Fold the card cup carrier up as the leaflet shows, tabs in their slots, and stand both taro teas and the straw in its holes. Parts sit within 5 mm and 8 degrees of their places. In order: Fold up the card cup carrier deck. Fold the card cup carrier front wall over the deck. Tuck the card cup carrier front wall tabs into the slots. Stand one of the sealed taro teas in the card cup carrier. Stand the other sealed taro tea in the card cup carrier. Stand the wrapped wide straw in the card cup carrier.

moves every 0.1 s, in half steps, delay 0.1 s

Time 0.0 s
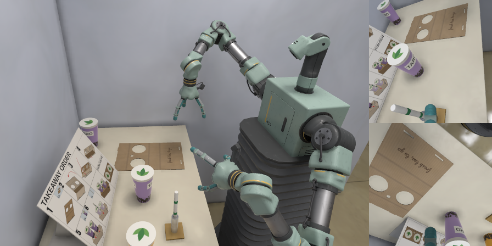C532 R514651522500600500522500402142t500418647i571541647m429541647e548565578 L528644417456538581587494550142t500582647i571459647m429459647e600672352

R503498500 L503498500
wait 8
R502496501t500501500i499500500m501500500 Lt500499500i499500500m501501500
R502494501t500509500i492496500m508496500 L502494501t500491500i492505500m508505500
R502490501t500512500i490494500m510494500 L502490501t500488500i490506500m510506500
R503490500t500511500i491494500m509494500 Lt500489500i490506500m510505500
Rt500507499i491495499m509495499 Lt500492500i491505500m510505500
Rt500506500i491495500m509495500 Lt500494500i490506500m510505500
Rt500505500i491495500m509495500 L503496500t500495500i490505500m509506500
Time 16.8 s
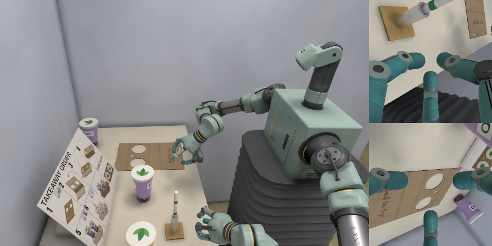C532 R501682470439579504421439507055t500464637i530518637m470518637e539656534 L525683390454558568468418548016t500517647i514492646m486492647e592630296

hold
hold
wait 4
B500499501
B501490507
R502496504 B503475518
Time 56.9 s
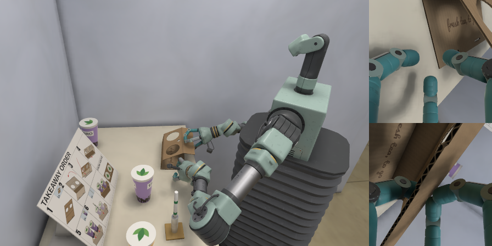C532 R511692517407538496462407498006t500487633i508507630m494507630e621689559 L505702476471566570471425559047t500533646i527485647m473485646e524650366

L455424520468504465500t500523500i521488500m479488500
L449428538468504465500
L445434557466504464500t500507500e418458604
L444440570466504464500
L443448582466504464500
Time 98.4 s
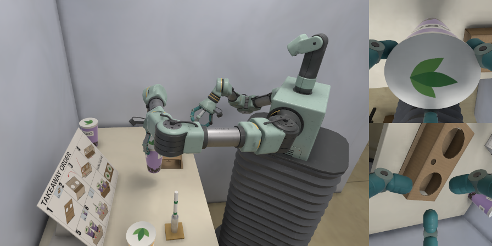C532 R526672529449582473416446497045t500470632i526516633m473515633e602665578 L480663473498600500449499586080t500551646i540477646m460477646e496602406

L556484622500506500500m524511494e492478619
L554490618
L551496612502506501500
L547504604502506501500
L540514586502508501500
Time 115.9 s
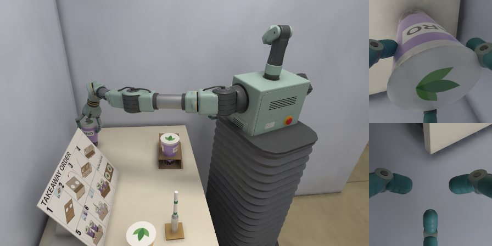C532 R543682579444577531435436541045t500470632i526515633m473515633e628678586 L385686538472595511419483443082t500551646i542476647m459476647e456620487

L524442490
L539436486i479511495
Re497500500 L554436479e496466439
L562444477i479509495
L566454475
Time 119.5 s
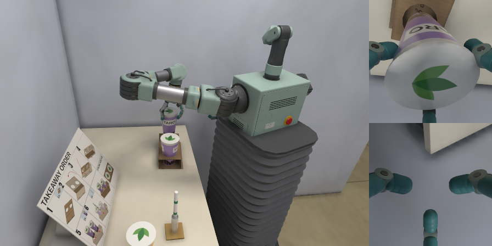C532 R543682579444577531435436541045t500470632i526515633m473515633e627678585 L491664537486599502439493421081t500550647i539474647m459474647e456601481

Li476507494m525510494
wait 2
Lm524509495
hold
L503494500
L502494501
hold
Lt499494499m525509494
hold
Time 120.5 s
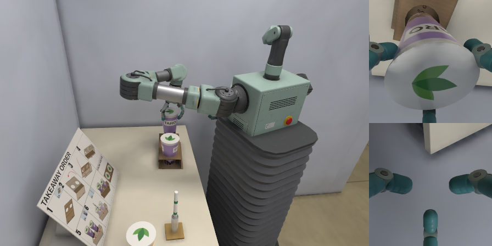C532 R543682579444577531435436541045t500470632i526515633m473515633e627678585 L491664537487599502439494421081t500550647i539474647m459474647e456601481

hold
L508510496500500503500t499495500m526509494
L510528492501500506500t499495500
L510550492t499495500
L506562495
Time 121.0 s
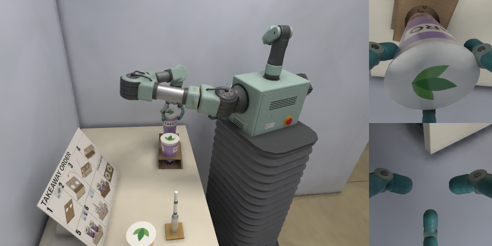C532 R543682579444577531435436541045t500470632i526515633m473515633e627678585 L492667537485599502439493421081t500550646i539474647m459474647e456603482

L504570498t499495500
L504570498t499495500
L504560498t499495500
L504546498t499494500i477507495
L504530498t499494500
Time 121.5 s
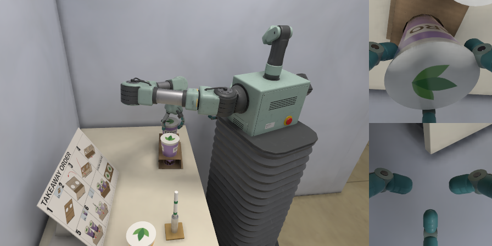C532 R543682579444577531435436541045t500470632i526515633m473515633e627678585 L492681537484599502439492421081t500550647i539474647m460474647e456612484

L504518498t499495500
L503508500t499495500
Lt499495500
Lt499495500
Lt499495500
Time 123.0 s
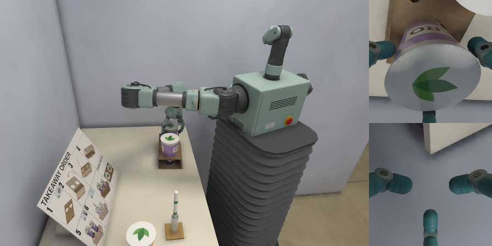C532 R543682579444577531435436541045t500470632i526515633m473515633e627678585 L492686536484599503439492421094t500557647i545471647m453471647e456614484

Lt500503500
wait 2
L503496500m500501500
L503494500
L503488500
L503478500
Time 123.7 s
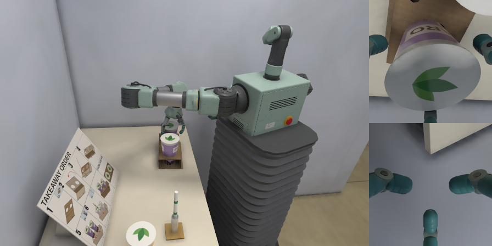C532 R543682579444577531435436541045t500470632i526515633m473515633e627678585 L492685537484599503439492421104t500560647i552469647m447470647e456614484

L503458500
L503436500
L501416498
L504406498
L504426498
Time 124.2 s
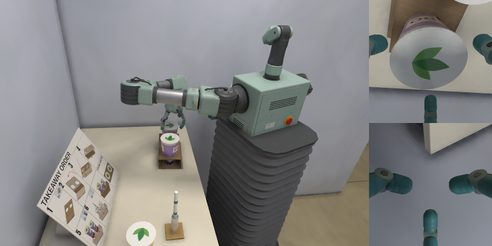C532 R543682579444576531435436541045t500470632i526515633m473515633e627678585 L492674537484599503439493421104t500560647i552469647m447470647e456607483

hold
hold
hold
hold
hold
L482478497507500507500
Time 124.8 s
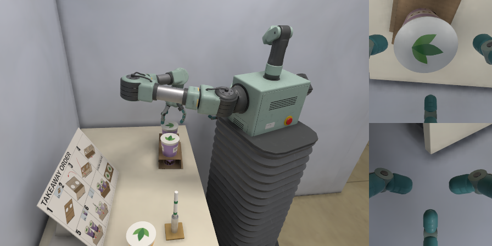C532 R543682579444577531435436541045t500470632i526515633m473515633e627678585 L492669536484599503439492421104t500560647i552469647m447470647e456603482

L461460497512502514500
L439446494518502523500
L425446492522504528500
L418452492525504530500
L414458491527504531500
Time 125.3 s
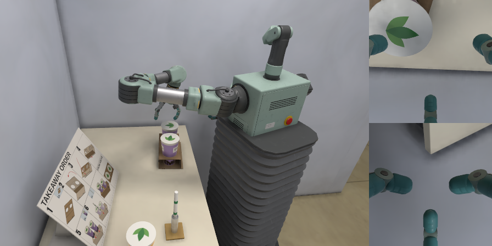C532 R543682579444576531435436541045t500470632i526515633m473515633e627678585 L482661536474596513439493421104t500560647i552469647m447470647e456602474

L415464492527502531500
L418468492525502530500
L425470492522502528500
L432472492519502525500
L455478495515502518500
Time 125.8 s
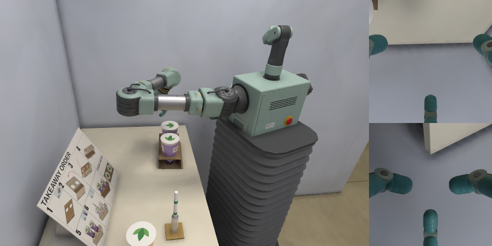C532 R543682579444577531435436541045t500470632i526515633m473515633e627678586 L464654535455584530438495422104t500560647i552469647m448470647e458607456

L475486497
hold
hold
hold
hold
B500500501
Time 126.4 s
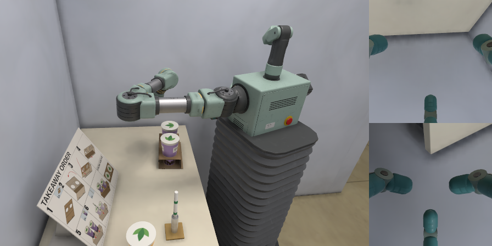C532 R543682579444577531435436541045t500470632i526515633m473515633e627678586 L460653535452581533438495422104t500560647i552469647m448470647e458608452

B498499507
B494498518
L505496496 B490497532
B486496545
B483495556
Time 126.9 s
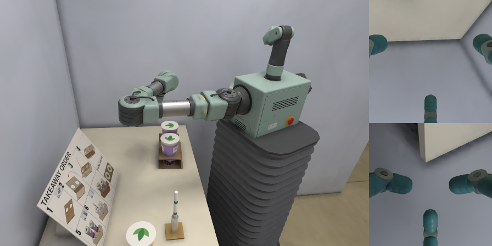C532 R539682572441577526432436535045t500470632i526515633m473515633e622678585 L460653520449581529445495417104t500560647i552469647m448470647e465608437

B480494565
B478493572
B476492576
B476492578
B476492578
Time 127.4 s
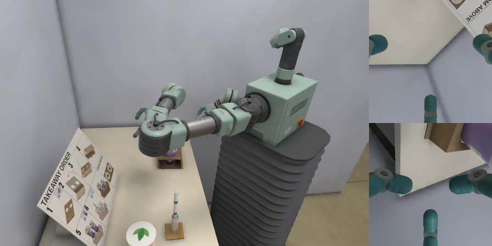C532 R529682545436577510425436516045t500470632i526515633m473515633e606678579 L466653475443581515468495405104t500560647i552469647m448470647e492608397

B477493575
B478493569
B481494561
B484495551
B488496540
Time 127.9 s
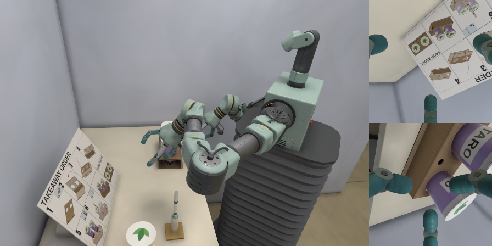C532 R527682519436576495424436498045t500470632i526515633m473515633e594678571 L483653436441581501492495400104t500560647i552469647m448470647e526608367

B492498527
B497499513
hold
hold
hold
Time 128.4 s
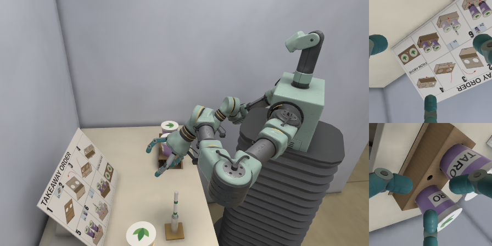C532 R527682514436577492424436494045t500470632i526515633m473515633e591678569 L486653429442581498497495400104t500560647i552469647m448470647e534608362

hold
hold
hold
hold
hold
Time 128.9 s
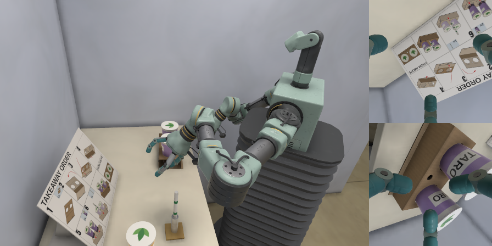C532 R527682514436576492424436494045t500470632i526515633m473515633e591678569 L487653429441581498497495400104t500560647i552469647m448470647e534608362

hold
hold
hold
L507482493500498490500t500494500i495504500m505503500
L511470484502496480500t500488500i490507500m510505500
L523460467502494470500i490507500m510505500
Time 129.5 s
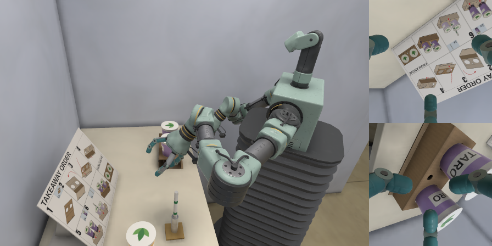C532 R527682514436577492424436494045t500470632i526515633m473515633e591678569 L487651428445583498497495400093t500554647i547473647m452472647e534607361

L536462449504494463500t500493500i490506500m510506500
L547470433503494461500i490506500m510506500
L553482420504492459500t500495500i490506500m510506500
L554496419503492458500t500489500i489506500m511506500
L551510423504494456500t500488500i489506500m511506500
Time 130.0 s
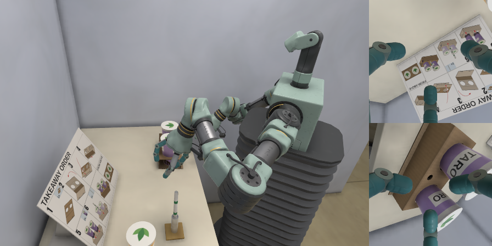C532 R527682514436576492424436494045t500470632i526515633m473515633e591678569 L495647415468595498501498400062t500543647i532482647m467481647e543609355

L543522435503494458500t500488500i491505500m510506500
L535532446504494459500t500488500i495503500m505503500
L524538463504494463500t500494500i497502500m503502500
L516542474503494468500t500499499m503502499
L509532487500498478500t500498500i499500500m501501500
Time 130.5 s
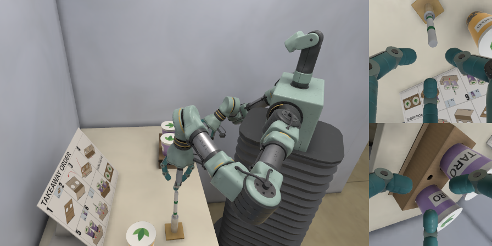C532 R527682514436577492424436494045t500470632i526515633m473515633e591678569 L502654405494600500505500400038t500528647i523487647m477487647e548611352

hold
Lt500498500
L504498501
hold
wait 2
L503520500
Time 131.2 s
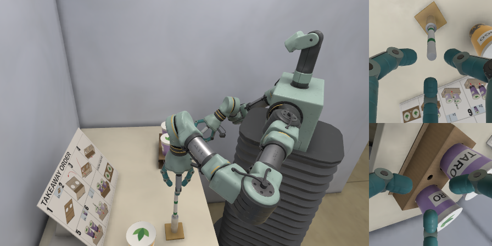C532 R527682514436577492424436494045t500470632i526515633m473515633e591678569 L503656404500600500505500400037t500526647i523487647m477487647e548611352

L503544500
L503566500
L503572500
L503570502
L504564501
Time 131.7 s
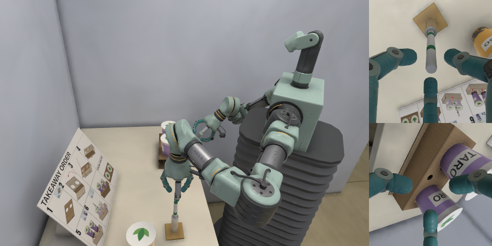C532 R527682514436577492424436494045t500470632i526515633m473515633e591678569 L503665404500600500505500400037t500526647i523487647m477487647e549612352

L504544501
hold
hold
hold
hold
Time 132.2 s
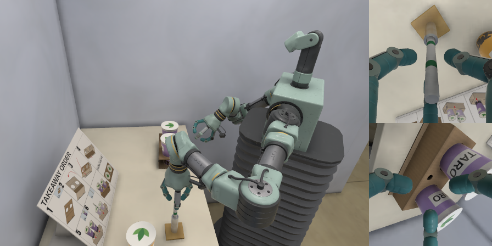C532 R527682514436576492424436494045t500470632i526515633m473515633e591678569 L503674404500600500505500400037t500526647i523487647m477487647e550613351

Lt500496500i496502500m504502500
Lt500495500i496503500m505503500
Lt500495500i496503500m505503500
Lt500495500i495503500m505503500
Lt500495500i495503500m505503500
Lt500495500i495503500m505503500
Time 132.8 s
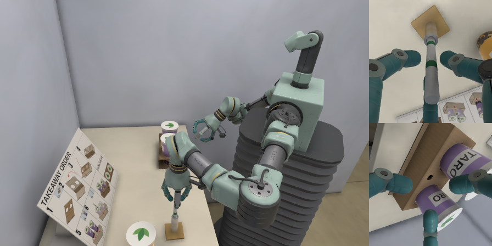C532 R527682514436577492424436494045t500470632i526515633m473515633e591678569 L503674404500600500505500400023t500519647i517490647m483490647e550613351

Lt500495500i495503500m506503500
Lt500495500i495503499m506503499
Lt500495500i495503499m506503499
Lt500499500i498501499m502501499
Lt500496498i494503497m506504497
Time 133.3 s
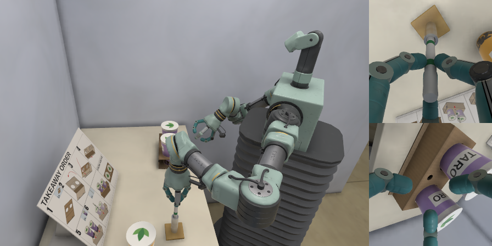C532 R527682514436577492424436494045t500470632i526515633m473515633e591678569 L503674404500600500505500400010t500513647i512493647m489493648e550613351

Lt500493496i489506494m511507494
L502494501t500490495i487507493m513508492
L502474501t500491495
L502450501
L503424502
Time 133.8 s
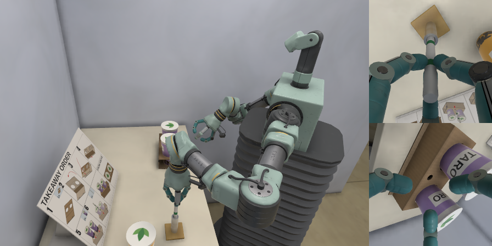C532 R527682514436577492424436494045t500470632i526515633m473515633e591678569 L503672404500600500505500400008t500512646i511494646m490494647e550612351

L503406502
L504392501
L505388506500498500500
L516404533500492500500
L527430566500484500500
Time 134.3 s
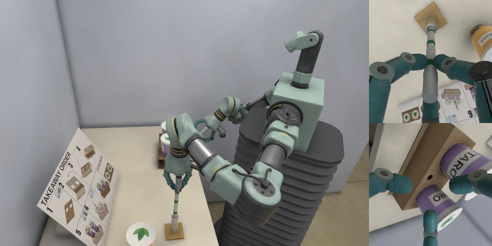C532 R527682514436576492424436494045t500470632i526515633m473515633e591678569 L503654405499600500506500400008t500512646i511494646m490494647e547610353

L535458600498480499500
L533476623498480499500e417466559
L531488637501482498500e408460572
L526494640501484498500e406454583
L524498641500486500500
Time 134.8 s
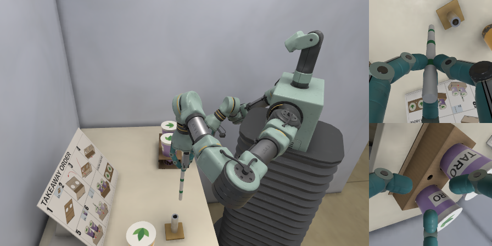C532 R527682514436577492424436494045t500470632i526515633m473515633e591678569 L508647425500600500518500402008t500512646i511494646m490494647e532604364

L521500641500488500500
L518500645502488501500
L518502645503488500500
L516502645503488500500
L513504646503490500500
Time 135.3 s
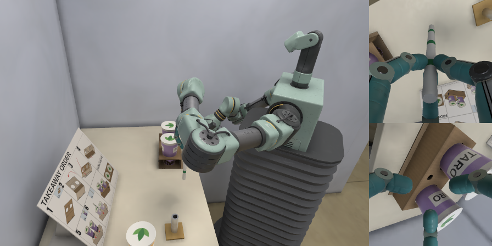C532 R527682514436577492424436494045t500470632i526515633m473515633e591678569 L511647453500600499527500404008t500512646i511494646m490494647e514596387

L511506645500490500500
L509508645500490500500
L507508644502488501500
L502510643502488501500e466498642
L499512641502488501500e475506641
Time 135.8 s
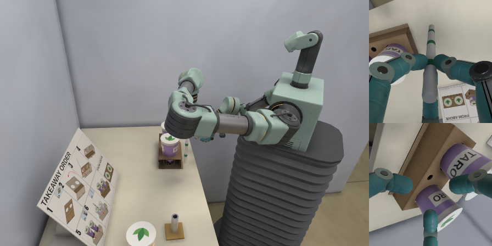C532 R527682514436577492424436494045t500470632i526515633m473515633e591678569 L512649481500600499534499406008t500512646i511494646m490494647e504591415

L495514640502488501500e483510639
L489514638502486501500e491514635
L484518635502486501500
L476520622502484501500
L466522608502484501500
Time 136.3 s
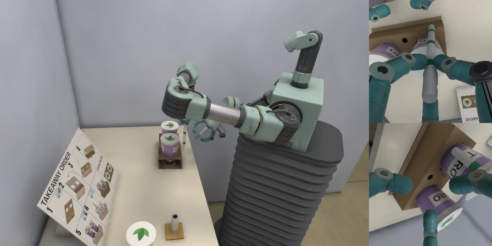C532 R527682514436577492424436494045t500470632i526515633m473515633e591678569 L510652506500600499541499409008t500512646i511494646m490494647e502593437

L456526581502484501500
L449526555502484501500
L461518529
hold
hold
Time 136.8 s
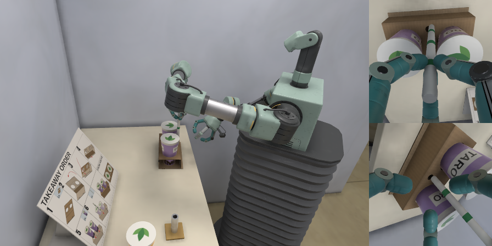C532 R527682515436576492424436494045t500470632i526515633m473515633e591678569 L502658522500600499551499414008t500512646i511494646m490494647e503597452

L500498500
hold
hold
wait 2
L502498497
hold
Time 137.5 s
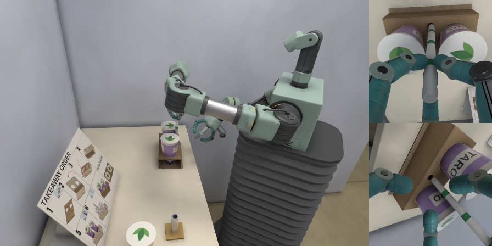C532 R527682514436576492424436494045t500470632i526515633m473515633e591678569 L501658523500600500551500414008t500512646i511494646m490494647e503597452

hold
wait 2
L501500498
L500502500503500500500
L502506501
L502508501
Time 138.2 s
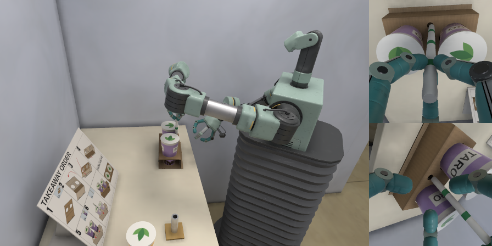C532 R527682515436576492424436494045t500470632i526515633m473515633e591678569 L501658522500600501551501414008t500512646i511494646m490494647e502598452

L502508501
L503508500
L503508500
L503508500
L503510500
